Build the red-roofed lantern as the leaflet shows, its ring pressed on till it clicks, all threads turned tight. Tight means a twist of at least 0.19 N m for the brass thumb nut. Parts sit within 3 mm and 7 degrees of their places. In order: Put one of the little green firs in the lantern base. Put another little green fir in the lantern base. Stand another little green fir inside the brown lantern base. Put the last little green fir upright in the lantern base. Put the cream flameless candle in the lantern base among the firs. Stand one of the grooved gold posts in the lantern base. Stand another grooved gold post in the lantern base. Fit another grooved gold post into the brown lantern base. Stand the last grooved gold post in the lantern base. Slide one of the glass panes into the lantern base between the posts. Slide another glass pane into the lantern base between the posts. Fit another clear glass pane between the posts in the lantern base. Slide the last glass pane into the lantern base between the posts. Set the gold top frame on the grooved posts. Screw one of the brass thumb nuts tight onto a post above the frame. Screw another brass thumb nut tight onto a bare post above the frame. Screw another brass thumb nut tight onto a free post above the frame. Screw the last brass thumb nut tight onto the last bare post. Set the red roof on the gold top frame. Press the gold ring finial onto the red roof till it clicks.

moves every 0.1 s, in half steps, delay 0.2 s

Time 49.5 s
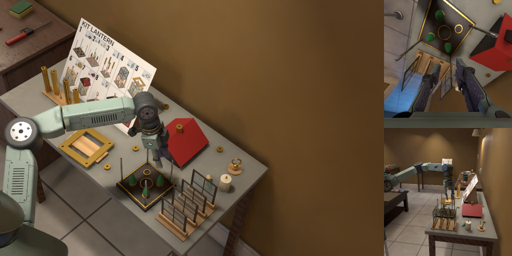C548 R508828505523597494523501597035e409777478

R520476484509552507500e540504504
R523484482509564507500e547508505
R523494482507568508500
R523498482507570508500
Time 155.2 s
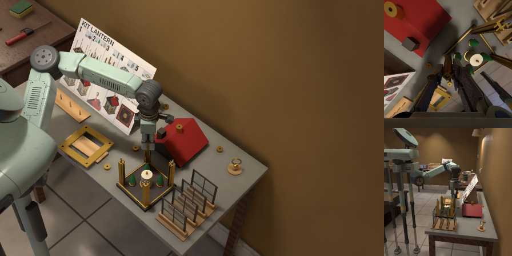C548 R496837526501600500502500400021e411778557

R500510500
hold
hold
R500500500500500500511
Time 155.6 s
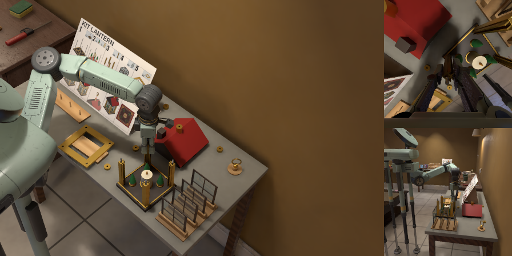C548 R496841526501600500502500400021e411780558

hold
hold
hold
hold
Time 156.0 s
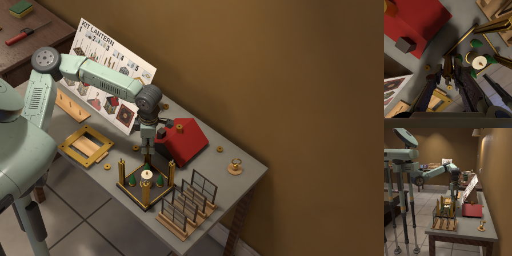C548 R496841526501600500502500400028e411780558

hold
R500482500
R500462500
R500436500
R503426497498502501508
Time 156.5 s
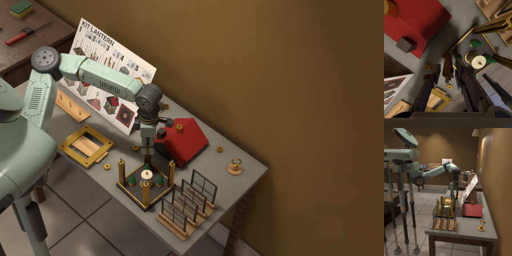C548 R496839526501600500502500400032e411780558

R519432488498508501500
R539448474500516500500
R567460457501528502500
R589460442501538502500
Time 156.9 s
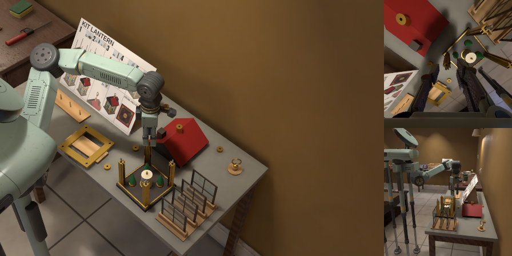C548 R498825524501600500499500400040e412774556

R601470433500542500500
R603484433500542500500
R603504433500542500500
R604522432500544500500
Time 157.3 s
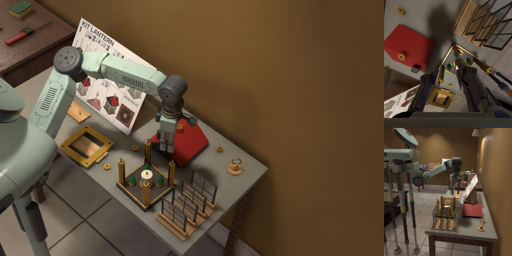C548 R516818512500600500473500404040e432771551

R600540436499542498500
R589546442501538497500
R572546453501530497500
R554540466499522498500
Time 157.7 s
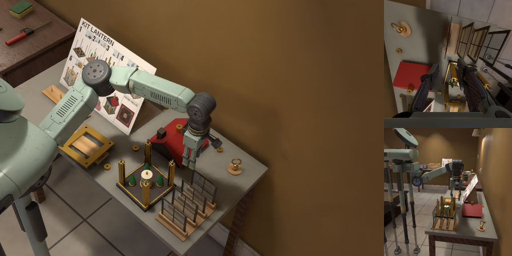C548 R537823499499600499445499416040e456775540

R530534482499512498500
R510530494
R502518499
hold
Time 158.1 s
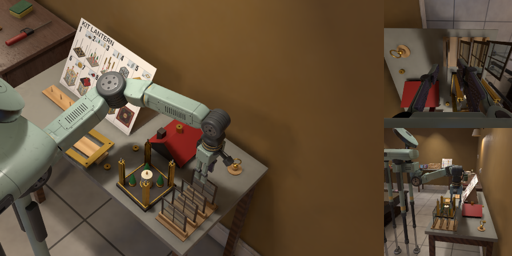C548 R546831493499600500434499424040e467781533

hold
hold
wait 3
R498516501500500500478
R498532501
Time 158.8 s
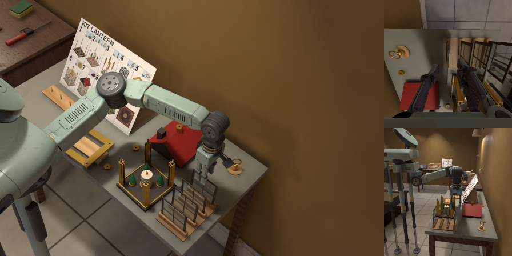C548 R546832492499600500435499424040e467782534

R498546501
R500546500
R500538500
R500526500
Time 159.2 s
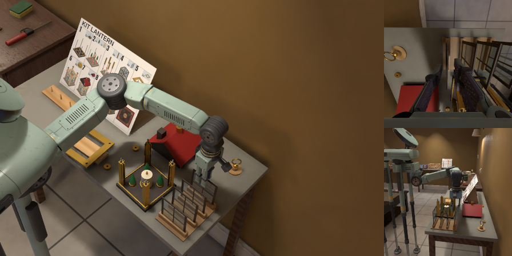C548 R546839493499600500435499424022e467784535

R500514500
hold
hold
R500498500499502498482
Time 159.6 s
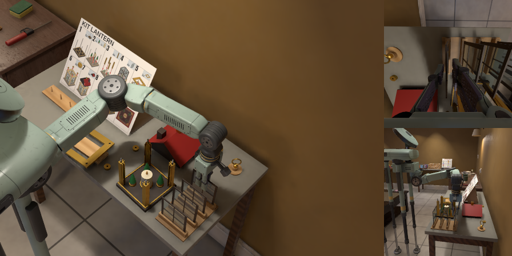C548 R546844493499600500435499424018e467787536

hold
R500500500500500500500
hold
hold
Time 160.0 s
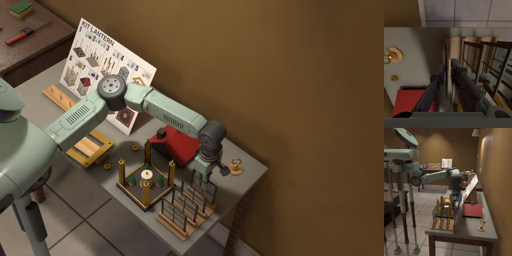C548 R546844493500600500434500425009e467787536

hold
hold
hold
hold
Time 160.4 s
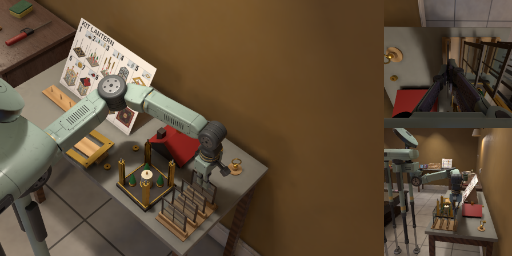C548 R546844493500600500434500425002e467787536

hold
R500480500
R500456500
R494416500
R487388499
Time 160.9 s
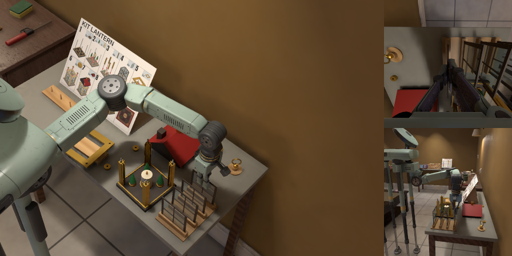C548 R546843493500600500434500425002e467786536

R480368499
R475370497
R464378495500502500500
R447388495
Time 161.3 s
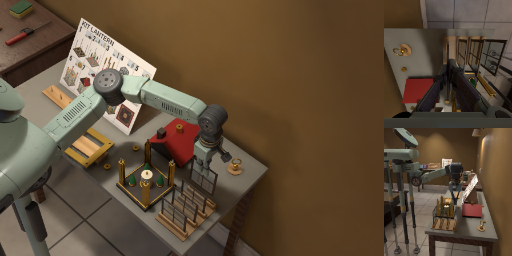C548 R544822492500600500434500425002e465777534

R419418495500502500500
R396446493499502498500
R379474491e416488550
R369492488498502501500
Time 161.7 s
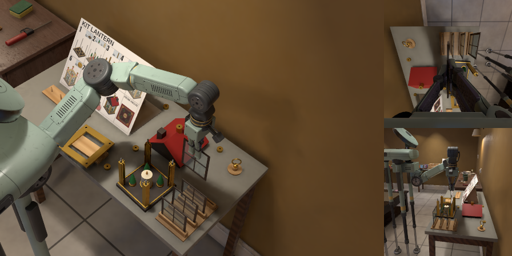C548 R533799491501600500433500425002e457766534

R366502487496504501500
R367504489
R372510490
R385520491499502503500
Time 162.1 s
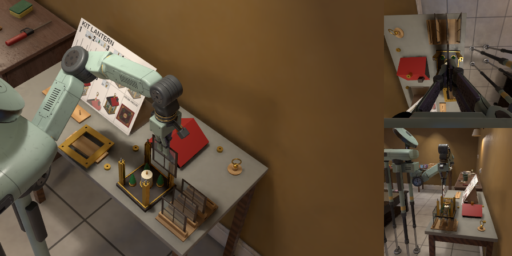C548 R507796489503600499432501427002e439764544

R412532493
R438542494498502501500
R468542495
R485536499
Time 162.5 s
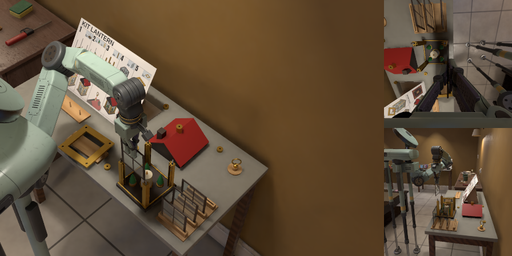C548 R484800488503600499431501428002e423767551

R496522500
R500508500
hold
hold
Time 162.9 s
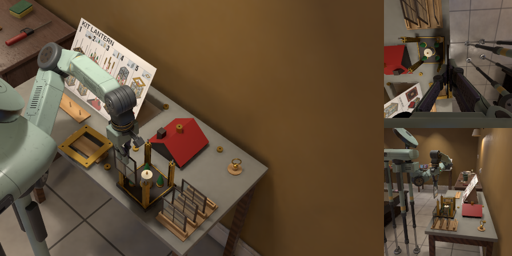C548 R479807487503600498431500428002e420771553

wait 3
R508500510
R518500519
R526500529
R527500530
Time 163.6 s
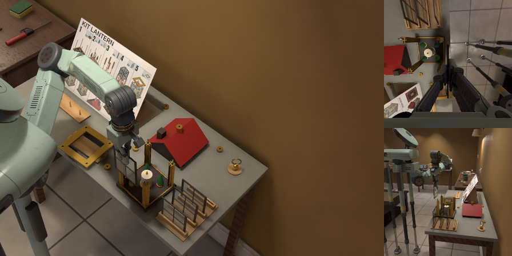C548 R480807488503600498431500428002e420771553

R519504521
R510508509500500500500
hold
hold
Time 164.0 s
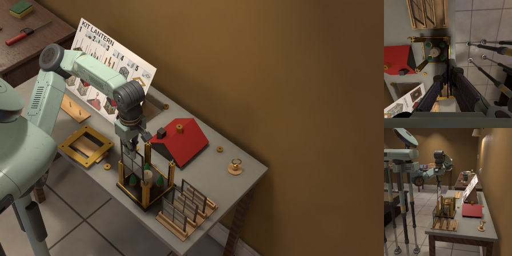C548 R485807493503600497431500428002e420773554

hold
hold
R501500502
R501502502
R501504502
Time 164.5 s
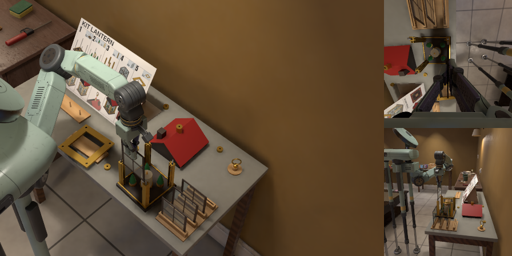C548 R485808493502600497431500428002e421773554

R500504500
R500504500
hold
R498502501
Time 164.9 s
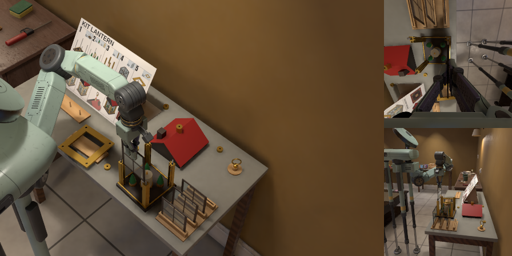C548 R485809494502600497431500428002e421773554

R497502503
R497502503
R498502501
R500504500
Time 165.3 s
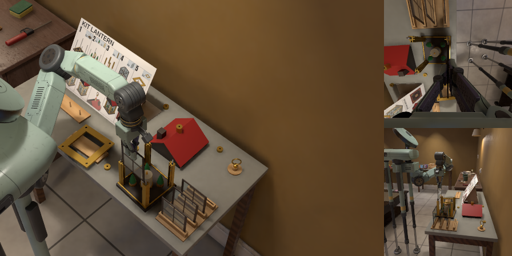C548 R485809494502600497431500428002e420774555

R500506500501500502500
R500506500
hold
R500502500
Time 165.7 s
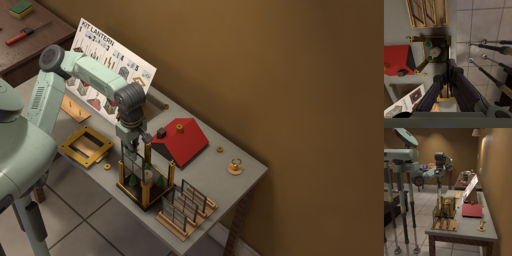C548 R485810494502600497430500428002e420774555

hold
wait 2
R499512498503500501500
R501524497503500503500
R503536497504500505500
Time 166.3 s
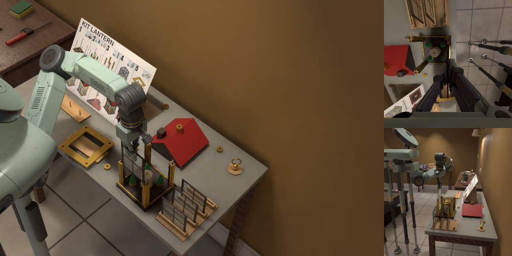C548 R485811494502600497431500428002e420775555

R503544497503500503500
R501562497503500501500
R501580497
R500588500
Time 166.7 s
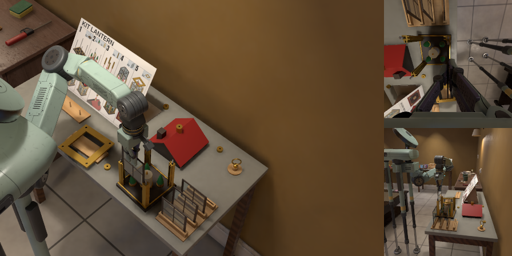C548 R485818493500600500431500428002e422776555

R500584500
R500562500
R500540500e505526507
R500524500e504520505
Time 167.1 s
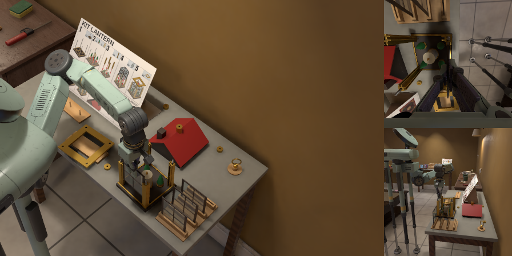C548 R485835493500600500431500428002e423782557

R500518500e500512504
R500510500
hold
hold
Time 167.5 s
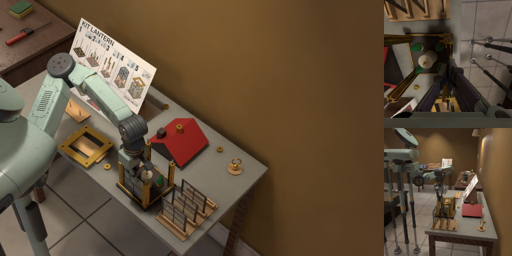C548 R486841493500600500431500428002e423786558

hold
R500500500500500500510
hold
hold
hold
